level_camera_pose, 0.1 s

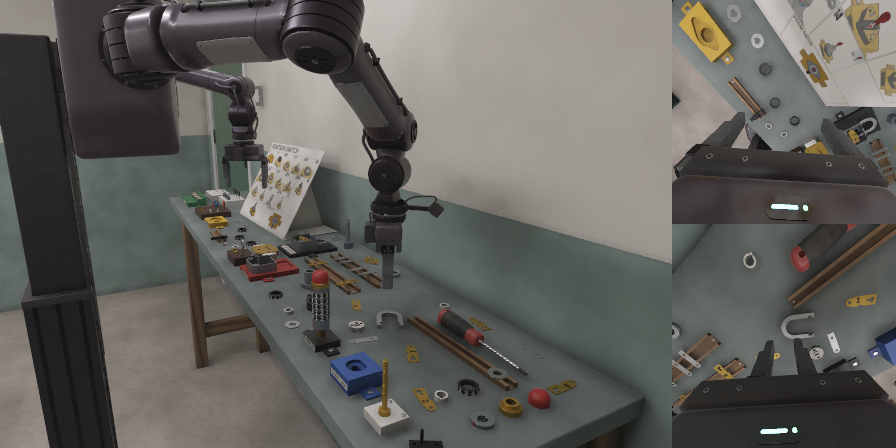R 97 333 838, 0 100 0, -10 0 -99, 28. L -279 241 1405, 0 100 0, 97 0 -23, 110. Base. Camera 411, 0 26 97, 100 1 0
R524583460500600500490500401028 L430560601500600500597500477110 B500500500

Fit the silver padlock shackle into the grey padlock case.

R526589459500600500493500400028
